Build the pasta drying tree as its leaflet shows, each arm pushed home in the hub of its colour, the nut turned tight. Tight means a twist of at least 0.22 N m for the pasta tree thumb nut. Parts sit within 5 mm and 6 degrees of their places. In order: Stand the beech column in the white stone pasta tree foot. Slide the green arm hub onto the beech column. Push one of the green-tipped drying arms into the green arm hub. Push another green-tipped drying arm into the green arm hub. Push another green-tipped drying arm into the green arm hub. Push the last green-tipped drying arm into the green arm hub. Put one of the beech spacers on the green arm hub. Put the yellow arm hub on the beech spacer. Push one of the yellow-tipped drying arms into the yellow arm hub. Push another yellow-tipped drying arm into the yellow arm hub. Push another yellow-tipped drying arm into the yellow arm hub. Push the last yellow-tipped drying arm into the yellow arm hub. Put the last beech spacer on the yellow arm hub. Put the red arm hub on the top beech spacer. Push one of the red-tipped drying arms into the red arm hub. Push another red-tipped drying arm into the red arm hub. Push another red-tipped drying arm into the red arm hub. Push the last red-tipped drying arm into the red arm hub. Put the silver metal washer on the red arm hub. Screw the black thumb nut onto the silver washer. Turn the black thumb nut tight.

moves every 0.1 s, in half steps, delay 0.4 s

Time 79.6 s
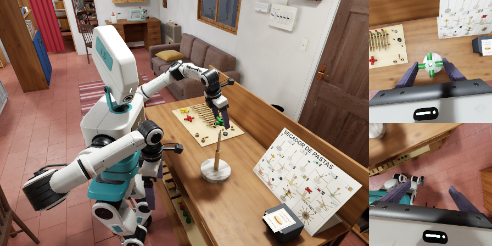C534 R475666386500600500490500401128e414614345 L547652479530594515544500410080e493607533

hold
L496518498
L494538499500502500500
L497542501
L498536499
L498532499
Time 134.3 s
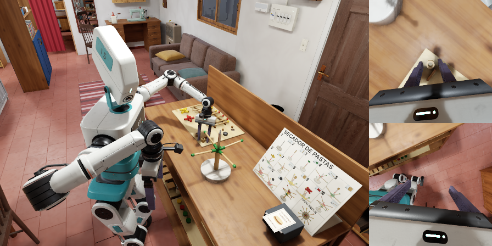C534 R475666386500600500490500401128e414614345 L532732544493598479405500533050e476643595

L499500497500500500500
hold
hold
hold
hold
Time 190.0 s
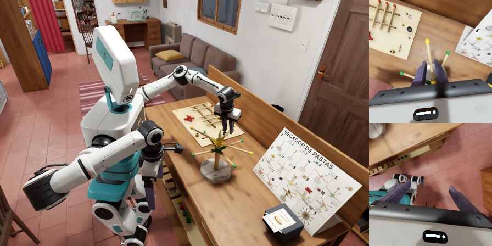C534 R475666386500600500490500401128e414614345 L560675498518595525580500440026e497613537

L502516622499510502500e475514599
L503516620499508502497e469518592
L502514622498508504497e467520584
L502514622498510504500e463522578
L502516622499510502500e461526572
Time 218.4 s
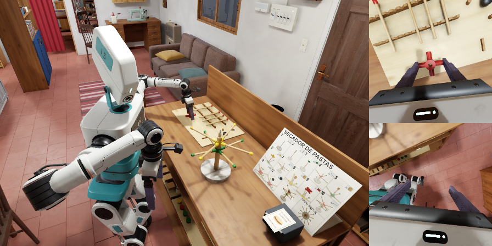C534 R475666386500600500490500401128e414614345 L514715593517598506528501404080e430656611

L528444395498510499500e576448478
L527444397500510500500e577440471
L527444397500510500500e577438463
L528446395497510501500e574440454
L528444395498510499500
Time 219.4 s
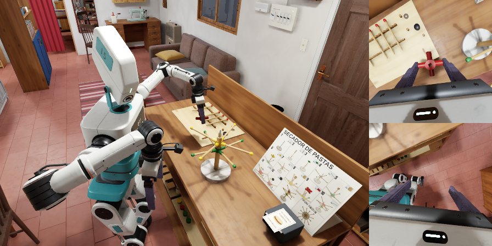C534 R475666386500600500490500401128e414614345 L530684534517598502511501401080e472627594

L528444395498510499500e542462412
L527444397499510497500e536464406
L527444397499510497500
L527444397499508497500
L526448403498508499500
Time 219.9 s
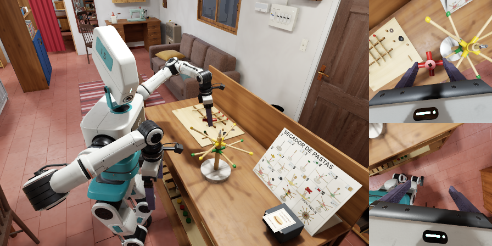C534 R475666386500600500490500401128e414614345 L538670508517599501503500400080e487614570

L519464431500506500500
L513480462501504498500
L508486475
L506486479498502499500
L505490485
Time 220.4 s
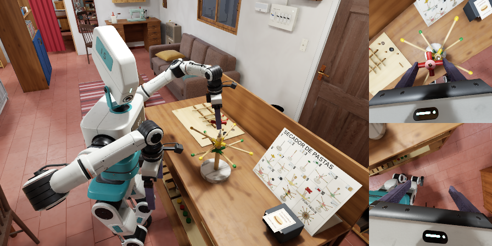C534 R475666386500600500490500401128e414614345 L544656482516599500495501400080e493608543

L503496490
L502498496
L501498498
hold
hold
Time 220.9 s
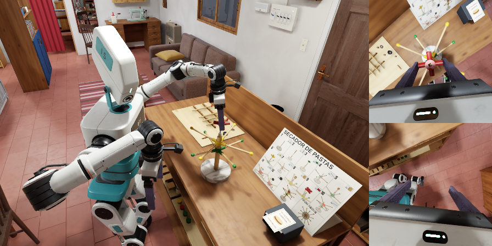C534 R475666386500600500490500401128e414614345 L546653477517599499493500400080e494608537

hold
L497520501500502500500e499500511
L496538503
L498540504
L501536503
L500532500
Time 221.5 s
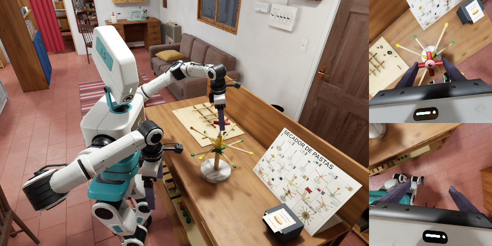C534 R475666386500600500490500401128e414614345 L546656477517598499492500400080e494608537

L498530499
L500530500
L500530500
L501528498
L501526498
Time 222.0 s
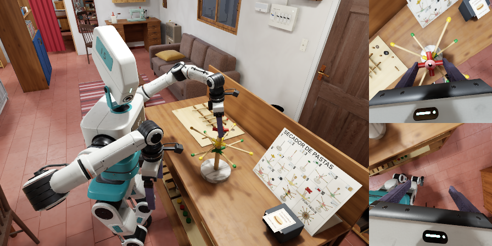C534 R475666386500600500490500401128e414614345 L546664477517598499493500400080e495611541

L501514498
hold
L501502498
hold
L501502498498500499519
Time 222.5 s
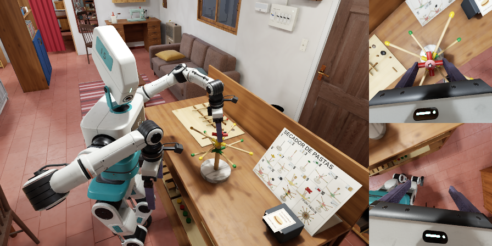C534 R475666386500600500490500401128e414614345 L546671478517598499493500400080e497614542

hold
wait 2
L498494499
L495470502e489478495
L491444504500500500495e485470495
L493430523e483474507
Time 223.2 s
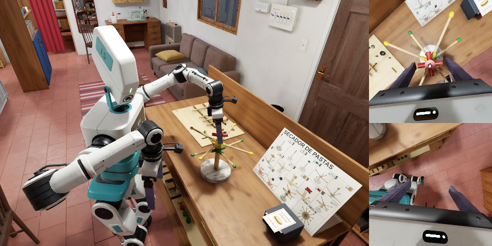C534 R475666386500600500490500401128e414614345 L546671477518598498493500400099e497614543

L500434545501500498489
L504468563499500497500
L508506573500500496492
L512536587
L514552597501500498493e483526588
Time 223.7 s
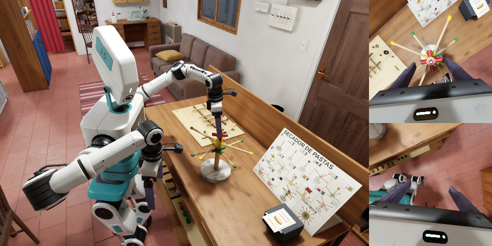C534 R475666386500600500490500401128e414614345 L544659481518598498493500400098e493608545

L513558603500500496500
L512558605500498496492
L512556598502490496500
L512552591502484496492
L512552591502482496500e470528555
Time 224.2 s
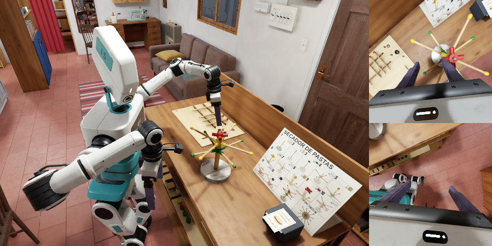C534 R475666386500600500490500401128e414614345 L547665504522598498492500400074e488614568

L512554596502480496492e468528551
L512556600500480496500e466534550
L513560603500482496492e464538549
L514560606502482496500
L512558605502480496492
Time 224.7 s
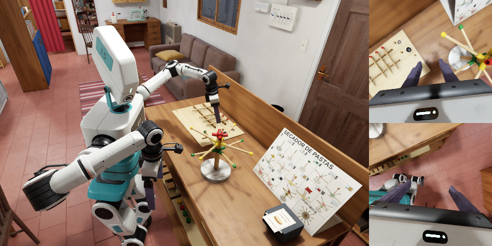C534 R475666386500600500490500401128e414614345 L551682534526596502507501400050e480624585

L512558605502480496500
L514558606501482494492
L514560606501482494500e470526525
L512560605502480496493
L513558598502480496500
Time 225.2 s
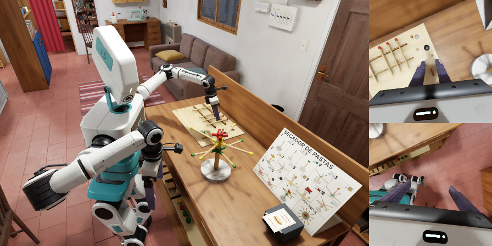C534 R475666386500600500490500401128e414614345 L554697560528596507523500403034e471635597

L512560589503482495500
L506552559500490496500
L502542528501496498500
L502528510
L503516504
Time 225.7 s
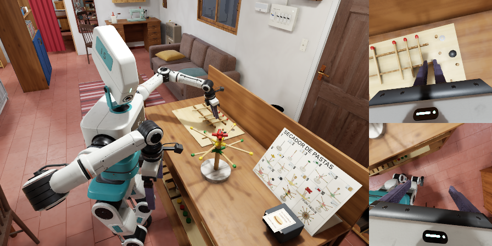C534 R475666386500600500490500401128e414614345 L557714589530594514541500409019e465642602

L501508503
L499504502
hold
hold
L498518499
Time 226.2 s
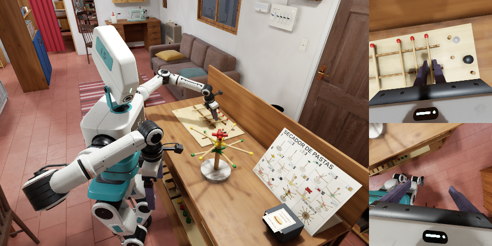C534 R475666386500600500490500401128e414614345 L558723596531594515544500410019e465645602

L496536500498500499500
L496540500
L498536499e506502496
L501522498
hold
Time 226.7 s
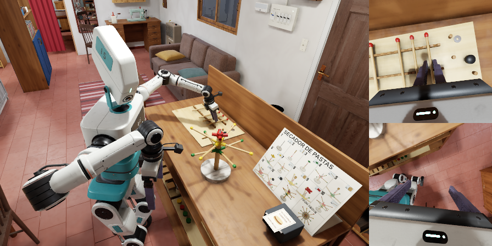C534 R475666386500600500490500401128e414614345 L557727596531594515544500410019e465646602

hold
L499500502500500500481
hold
L500500500
hold
hold
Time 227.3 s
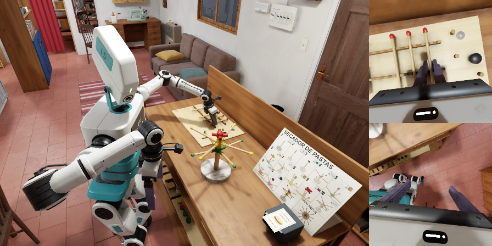C534 R475666386500600500490500401128e414614345 L557732596531594515544499410019e466646602

hold
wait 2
L501474498
L502446492
L505430464497504501500
L510426436496508500500
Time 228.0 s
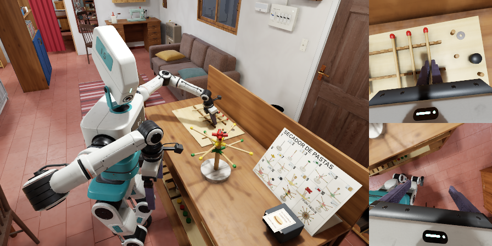C534 R475666386500600500490500401128e414614345 L557732596531594515544500410009e466646602

L514424418496512500500
L516424410495514502500e526466479
L517426408493514501500
L515424407493512501500
L515424407493512501500
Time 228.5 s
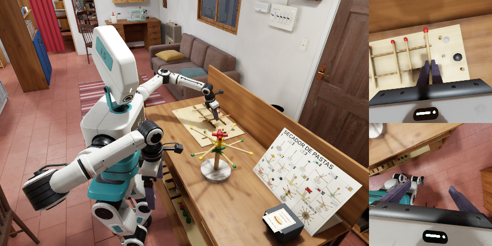C534 R475666386500600500490500401128e414614345 L559714583532594510538497408009e467642601

L516426405493514501500
L516430405493514501500e533464461
L517432403492514498500e536462455
L518438402492514498500e538470452
L518444397493512501500e539472444
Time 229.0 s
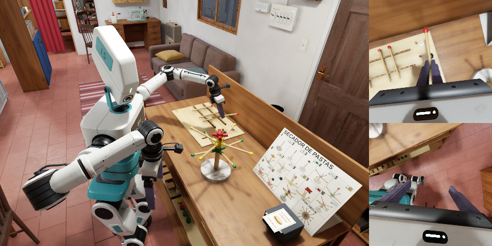C534 R475666386500600500490500401128e414614345 L564690554532595499525490404009e476633593

L517452394493512501500e539474439
L519458391494514499500e537478436
L519464391494514499500e538482429
L518470388493514501500e536486424
L518476384493512501500e535490417
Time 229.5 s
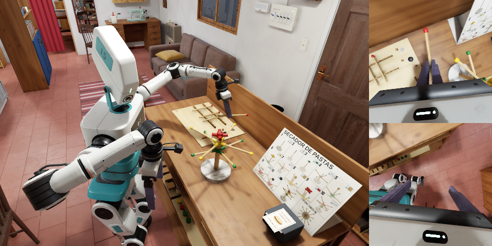C534 R475666386500600500490500401128e414614345 L569676529531594490514485402009e487624578

L521478383494512499500e531494411
L521478383492514498500e529496403
L519482386491514500500
L512496405494510499500
L505510428496508500500
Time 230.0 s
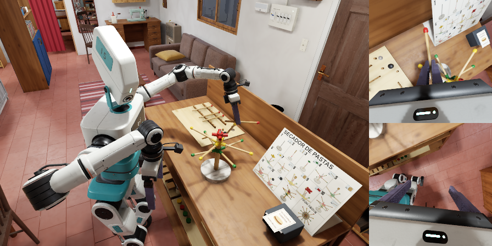C534 R475666386500600500490500401128e414614345 L575667497528594480501479402009e497620554

L499518462
L495524488
L496520500
L496512500
hold
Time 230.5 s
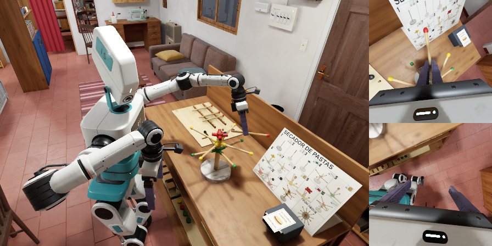C534 R475666386500600500490500401128e414614345 L577668474525593473493474404009e501623535

L500502500
hold
hold
hold
L496502504500498500500
L491502509500496500500
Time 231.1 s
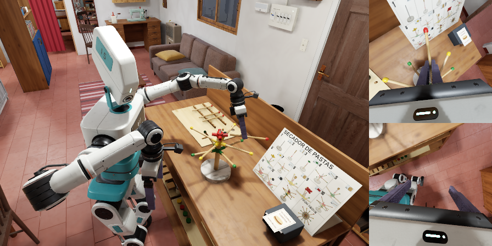C534 R475666386500600500490500401128e414614345 L576671474525593473493474404009e502624538

L489502508
L489502504
L493502501
L496500500
L496502498
L498504499
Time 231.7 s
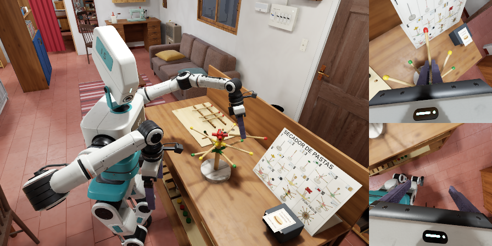C534 R475666386500600500490500401128e414614345 L574671475526593473494474404009e501623541

L499506502501500498500
L499502502499500493500e496490518
L497492501499500484500
L495486502499500475500
L488486501499502475500
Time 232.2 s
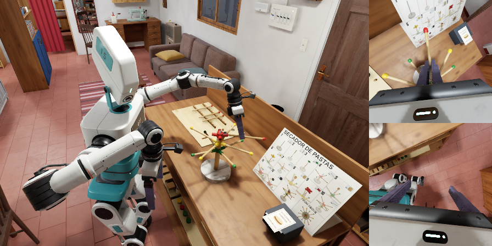C534 R475666386500600500490500401128e414614345 L573672475526593473494474404009e501624542

L483488503498502481500
L483494503498500490500
L484500501
L488500501
L491500500
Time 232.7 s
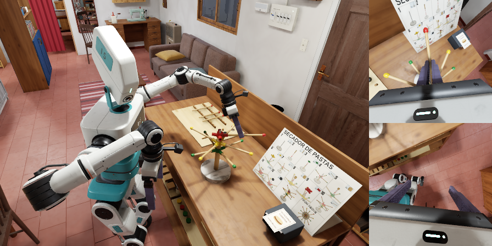C534 R475666386500600500490500401128e414614345 L571669475543586472489475404009e497619554

hold
L496500500
hold
hold
L496500500500502500517
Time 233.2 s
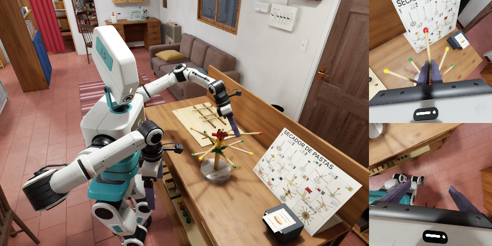C534 R475666386500600500490500401128e414614345 L568669475545585472489474404009e496619556

hold
hold
hold
hold
hold
L496488504
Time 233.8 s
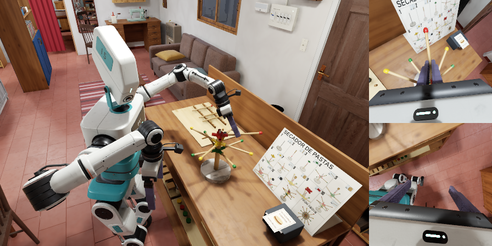C534 R475666386500600500490500401128e414614345 L568669475545585472489474404021e496619556

L487464513
L481466538501496503500
L482498572503492508500e478492545
L486528596504490511500
L489544611504488513500
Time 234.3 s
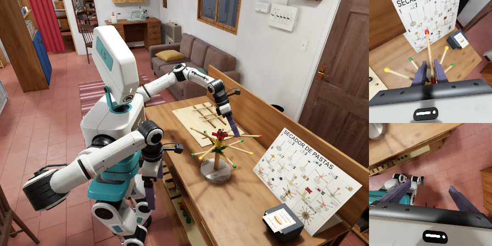C534 R475666386500600500490500401128e414614345 L566665477545585472488474404026e495617558

L488552617505488516497
L488552617505488516500e471526562
L488552617506486514500e470524556
L488552617506486514500e467524553
L488552617504488513500
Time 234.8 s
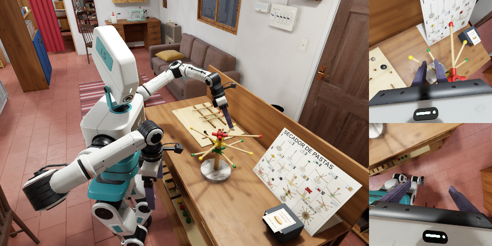C534 R475666386500600500490500401128e414614345 L562672503538590479500477403026e488621574

L490550618504488513500
L489552620506486514500
L488552617506486514500
L489550615506486514497e476520526
L488550617506486514500e479516521
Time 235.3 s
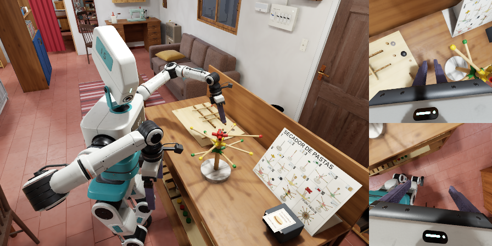C534 R475666386500600500490500401128e414614345 L558688539527595487517482403023e479629589

L488550617504488513500e482520518
L486552616504488513500e489518513
L488550617506486514500
L488550617506486514500
L488550613506488514500
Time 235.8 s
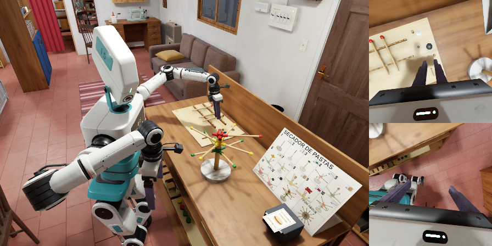C534 R475666386500600500490500401128e414614345 L555701569516598493529489405020e472636596

L488552608507488513500
L492550583506490510497
L496546547
L501536521502498501497
L502522510
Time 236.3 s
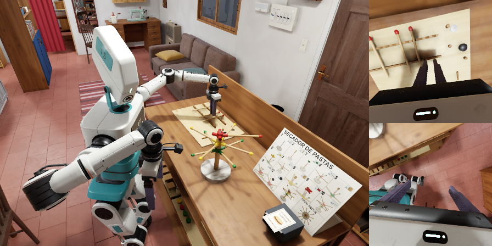C534 R475666386500600500490500401128e414614345 L550717603502600499543498410020e474642596

L503510504
L502504501
L500502500
hold
hold
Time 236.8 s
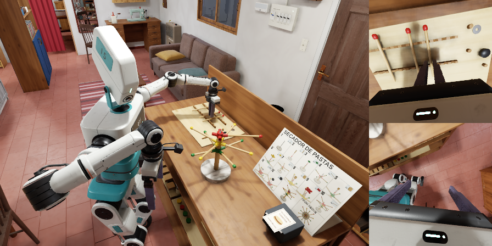C534 R475666386500600500490500401128e414614345 L550724608500600500544500410017e477645594

L500518500
L500536500e509508496
L503540499
L503534499
L501522498
hold
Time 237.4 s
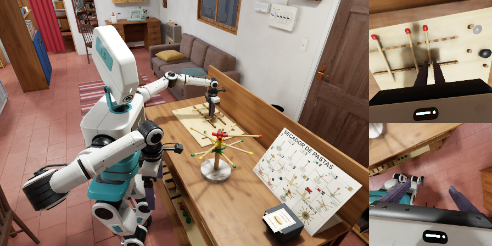C534 R475666386500600500490500401128e414614345 L550727608500600500544500410017e478647594

hold
L500498500500500500483
hold
L500500500
hold
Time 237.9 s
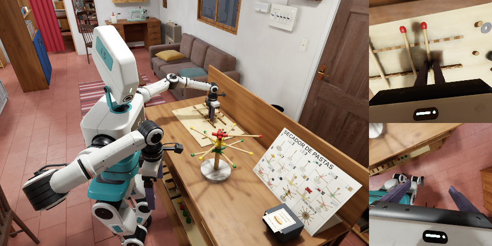C534 R475666386500600500490500401128e414614345 L550733608500600500544500410017e479648593

hold
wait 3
L499474497
L501446489500498500500
L497436461499488497500
L497436429497478496500
